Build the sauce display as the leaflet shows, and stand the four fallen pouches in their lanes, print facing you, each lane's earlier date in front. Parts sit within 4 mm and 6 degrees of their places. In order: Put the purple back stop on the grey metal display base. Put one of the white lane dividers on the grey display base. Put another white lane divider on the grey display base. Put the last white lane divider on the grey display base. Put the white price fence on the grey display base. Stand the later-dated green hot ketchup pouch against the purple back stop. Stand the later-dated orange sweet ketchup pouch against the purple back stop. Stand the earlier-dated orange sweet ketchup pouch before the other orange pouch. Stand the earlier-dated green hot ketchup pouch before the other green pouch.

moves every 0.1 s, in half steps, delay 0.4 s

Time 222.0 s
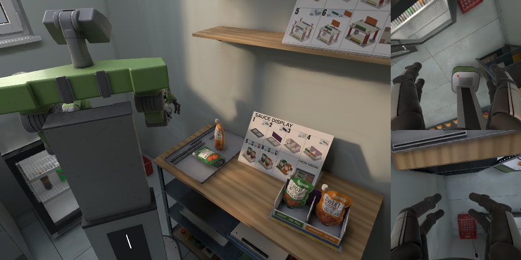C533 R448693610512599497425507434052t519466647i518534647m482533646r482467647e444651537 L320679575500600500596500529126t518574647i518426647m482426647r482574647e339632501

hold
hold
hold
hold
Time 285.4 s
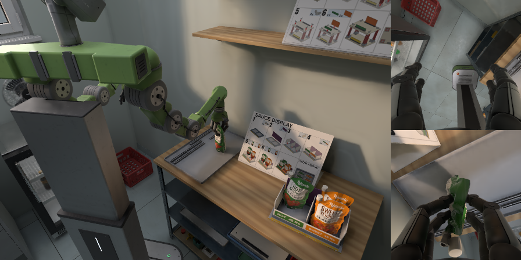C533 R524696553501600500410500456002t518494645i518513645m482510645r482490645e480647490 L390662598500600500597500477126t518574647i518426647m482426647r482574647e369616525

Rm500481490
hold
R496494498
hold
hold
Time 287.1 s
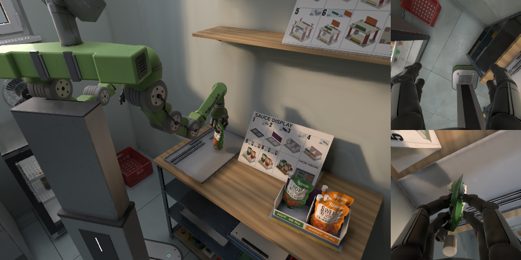C533 R524689552501600500410501456002t519494645i518512645m482509645r482491644e480646490 L390662598500600500597500477126t518574647i518426647m482426647r482574647e369616525

R533468396505490488500i500479490m500480490
R535478396501488490500r500519491
R535484396496488492500
R533486396494490492500
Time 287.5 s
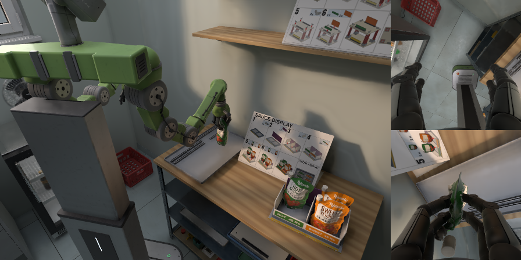C533 R528678540511599511412515455002t519495645i518512645m482509645r482491644e477650481 L390661598500600500597500477126t518574647i518426647m482426647r482574647e369616525

R534486394494490492500t499513493
R534484394494488492500
R534484394492488492500
R534484394490488491500
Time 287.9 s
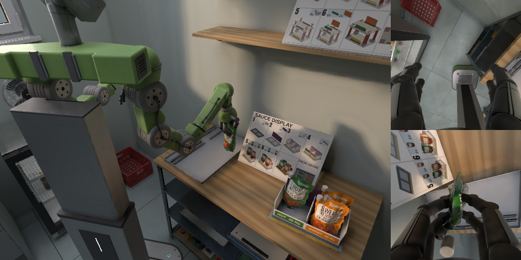C533 R536673519516598514417521449002t519495645i518512645m482509646r482491645e475652469 L390661598500600500597500477126t518574647i518426647m482426647r482574647e369616525

R534484394490490493500
R533484396490490493500
R533484396490490493500
R533484398490490491500
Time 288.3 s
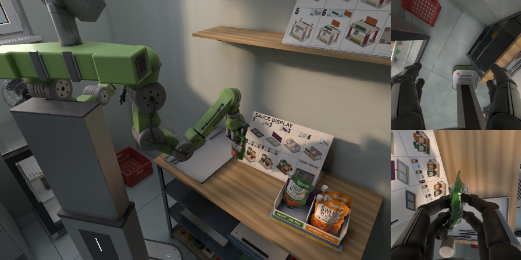C533 R544671497521597511423523441002t519495645i518512645m482509646r482492644e473652460 L390661598500600500597500477126t518574647i518426647m482426647r482574647e369616525

R533484398488490493500
R535484398488490493500
R541484400488490495500
R547486402488490497500
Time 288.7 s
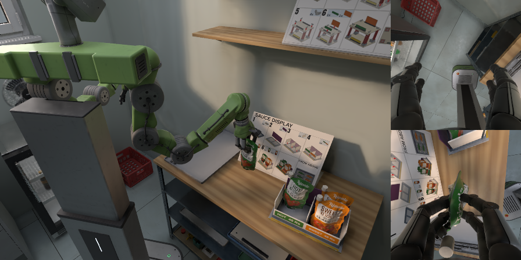C533 R551668475524597508429523434002t519494645i518512645m482509646r482492644e474650454 L390661598500600500597500477126t518574647i518426647m482426647r482574647e369616525

R555486407488488497500
R563488413490488499500
R572490420491490510500
R578492428495490520500
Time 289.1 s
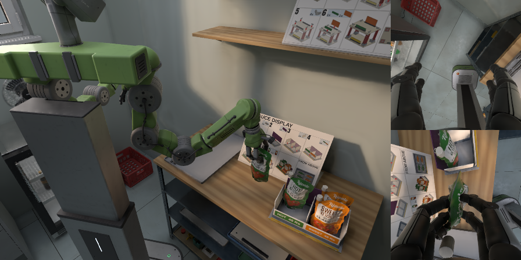C533 R560666454527596502435520427002t519494645i518512645m482509646r482492644e478648449 L390661598500600500597500477126t518574647i518426647m482426647r482574647e369616525

R579494440499492524500
R575496450501496524500
R562498459501498520500
R548502468501498516500
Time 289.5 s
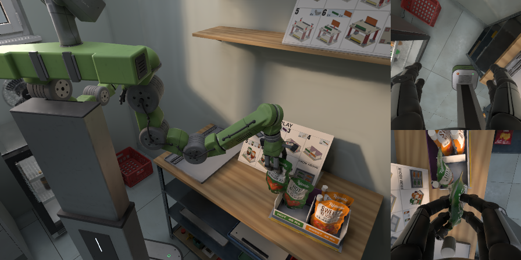C533 R575665436522598498440512421002t519494645i518512645m482509646r482492644e491642444 L390661598500600500597500477126t518574647i518426647m482426647r482574647e369616525

R529506479501500510500
R515508489500500504500
R504504496500500500500
hold
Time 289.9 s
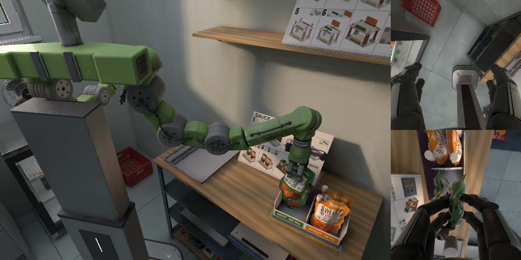C533 R590666426504600500442502419002t519494645i518512645m482509646r482492644e512626438 L391661598500600500597500477126t518574647i518426647m482426647r482574647e369616525

R496496500
hold
hold
hold
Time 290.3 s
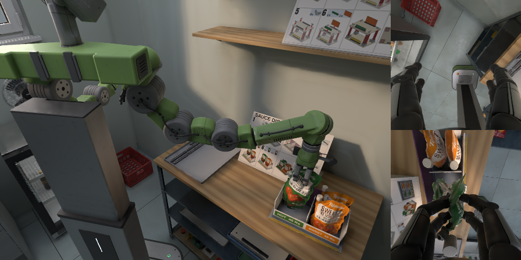C533 R593668424500600500442500418002t519494646i518512645m482509646r482492644e518621436 L390661598500600500597500477126t518574647i518426647m482426647r482574647e369616525

hold
hold
hold
hold
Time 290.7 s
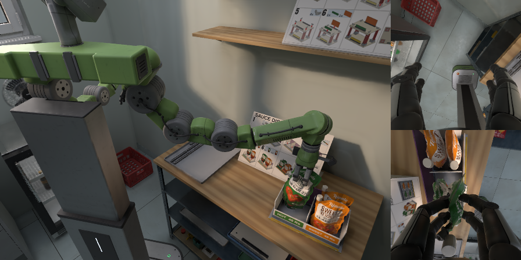C533 R593668424500600500442500418002t519494646i518512645m482509646r482492644e518621436 L390661598500600500597500477126t518574647i518426647m482426647r482574647e369616525

hold
hold
hold
hold
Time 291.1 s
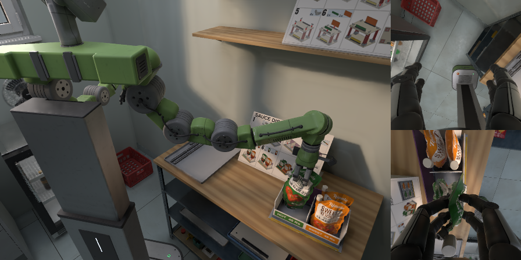C533 R593668424500600500442500418002t519494646i518512645m482509646r482492644e518621436 L390661598500600500597500477126t518574647i518426647m482426647r482574647e369616525

hold
R498508498
R500524498m500479489
R500538498
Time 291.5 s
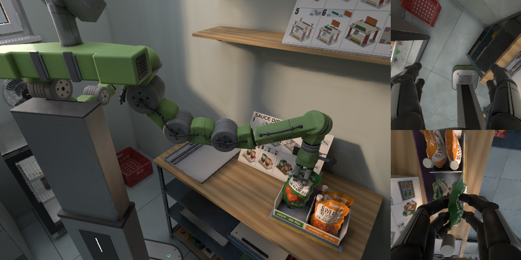C533 R593668424500600500442500418002t519494646i518512645m482509646r482492644e518621436 L390661598500600500597500477126t518574647i518426647m482426647r482574647e369616525

R500546498
R500552498
R500552500e500504502 Le502502502
R498548502
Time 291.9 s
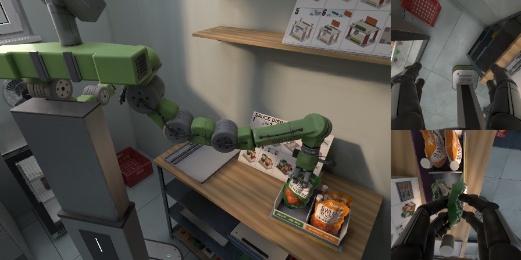C533 R593672424500600500442500419002t519494646i518512645m482509646r482492645e518622436 L390661598500600500597500477126t518574647i518426647m482426647r482574647e369616525

R496544502i500479490
R496538500
R498526498
R498520498
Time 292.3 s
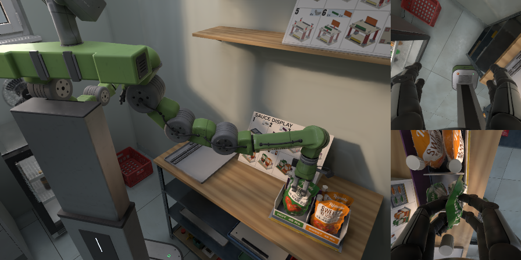C533 R594684424499600500442500419002t519494646i518512645m482509646r482492644e518625436 L390661598500600500597500477126t518574647i518426647m482426647r482574647e369616525

R496518498t500515492
hold
R496500500
hold
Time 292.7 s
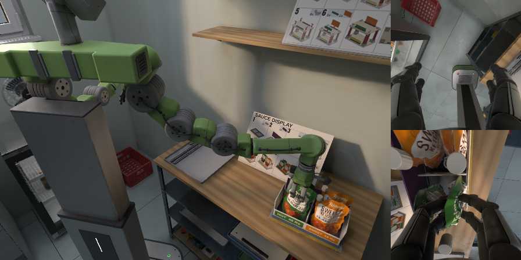C533 R594692424500600500442500418002t519493646i518512645m482509646r482492644e518626436 L390661598500600500597500477126t518574647i518426647m482426647r482574647e369616525

hold
hold
R496504498t499513493i500482493m500482490r500515492
R496504498t499501498i500495498m500495496r500503498
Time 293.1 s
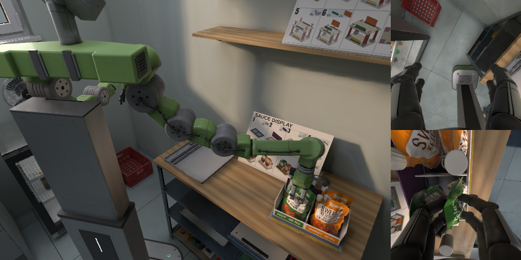C533 R594694424500600500442500419002t519493646i518511644m482509646r482492644e518627436 L390661598500600500597500477126t518574647i518426647m482426647r482574647e369616525

Rt499485500i500511502m500512500r500486502
Rt499479500i500518502m500519500r500480502
Rt500483499i500517502m500518500r500481501
Rt500488499i500513501m500514500r500485500
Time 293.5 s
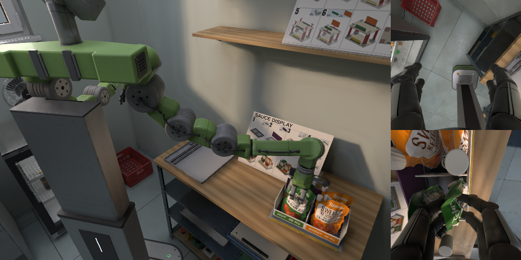C533 R594695424500600500442500419002t519492646i518510644m482509646r482492644e518627436 L390661598500600500597500477126t518574647i518426647m482426647r482574647e369616525

Rt500497500i500509500m500505500r500493500
Rt500501500i500505500m500500501r500499500
Ri500502500m500498500
R496494500i500499500r500502500
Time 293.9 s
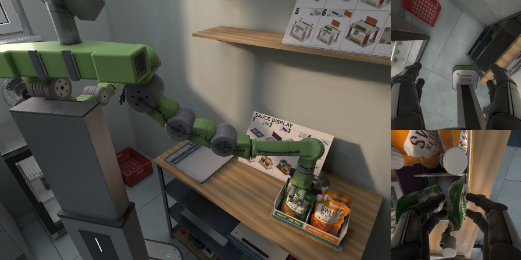C533 R594695424500600500442500419041t518471646i518528646m482528646r482472647e518627436 L390661598500600500597500477126t518574647i518426647m482426647r482574647e369616525

R496470500i500497500
R498440498i500495500r500501500
R498406498500500498500i500498500m500498500r500502500
R490390501500502496500t500505499i500493498m500491498r500508498
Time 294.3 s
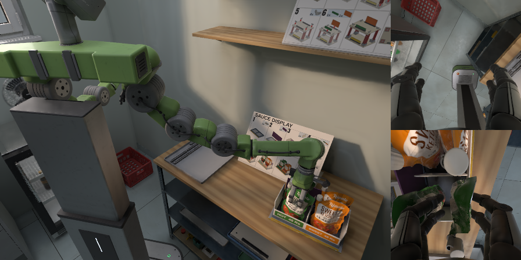C533 R594695424500600500442500419049t518470646i518535647m482530647r482469646e518627436 L390661598500600500597500477126t518574647i518426647m482426647r482574647e369616525

R461402520498502492500t500510498i500487497m500485497r500514497
R426426542497500490500t500500501i500499501m500502501r500499501
R399452561497500488500i500503502r500494502
R386466570499500486500m500509502
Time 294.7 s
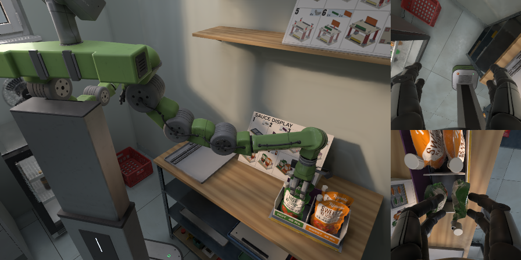C533 R594681424502600500442501419045t518470646i518531647m482528646r482471646e517626436 L390661598500600500597500477126t518574647i518426647m482426647r482574647e369616525

R380476574499500486500i500502500
R382482572499500488500t500499500
R388484566499500490500
R399486559498500492500
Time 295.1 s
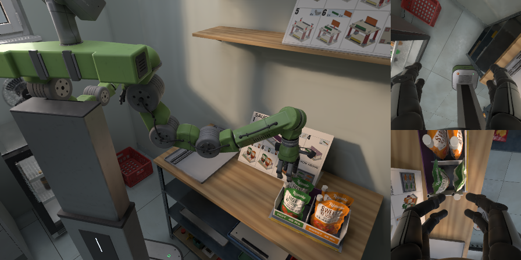C533 R579667434512599498442505419039t518472647i518528647m482527647r482473647e503632441 L390661598500600500597500477126t518574647i518426647m482426647r482574647e369616525

R419488548498500494500
R442492535
R467496518
hold
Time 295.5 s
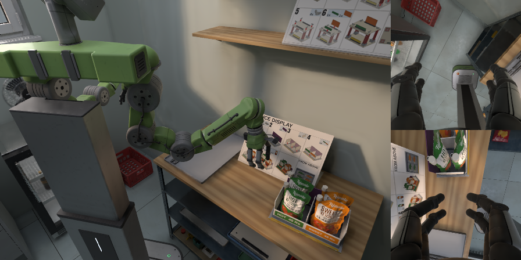C533 R555663448523597496443510419042t518471647i518529647m482529647r482471647e478641448 L390662598500600500597500477126t518574647i518426647m482426647r482574647e369616525

hold
R500500498
hold
hold
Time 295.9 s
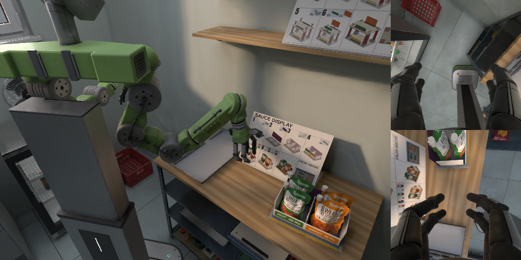C533 R545662455525597496443511419042t518471647i518529647m482529647r482471647e465643449 L390662598500600500597500477126t518574647i518426647m482426647r482574647e370616525

hold
R496500500
hold
R498500498
hold
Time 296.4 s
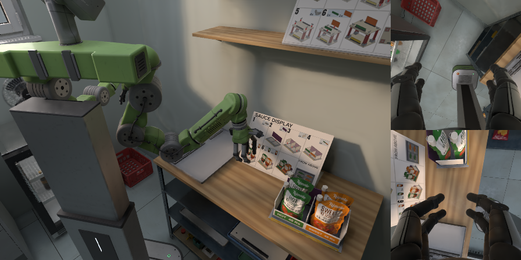C533 R545662455524597496443511419042t518471647i518529647m482529647r482471647e465643449 L390661598500600500597500477126t518574647i518426647m482426647r482574647e370616525

hold
hold
hold
hold
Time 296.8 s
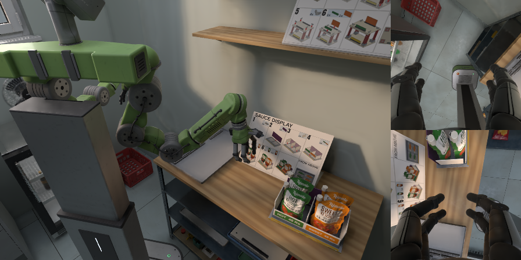C533 R545662455524597496443511419042t518471647i518529647m482529647r482471647e465643449 L390661598500600500597500477126t518574647i518426647m482426647r482574647e370616525

hold
hold
hold
hold
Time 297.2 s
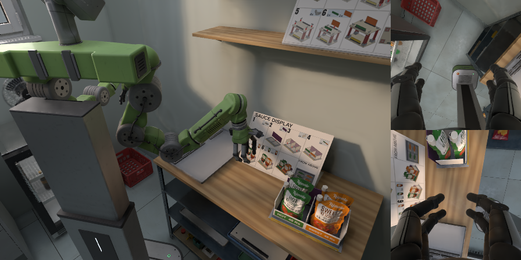C533 R545662455524597496443511419042t518471647i518529647m482529647r482471647e465643449 L390661598500600500597500477126t518574647i518426647m482426647r482574647e370616525

hold
hold
hold
hold
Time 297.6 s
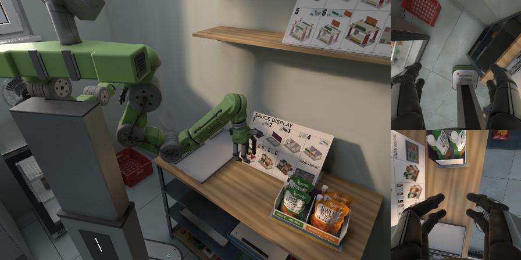C533 R545662455524597496443511419042t518471647i518529647m482529647r482471647e465643449 L390661598500600500597500477126t518574647i518426647m482426647r482574647e370616525

done
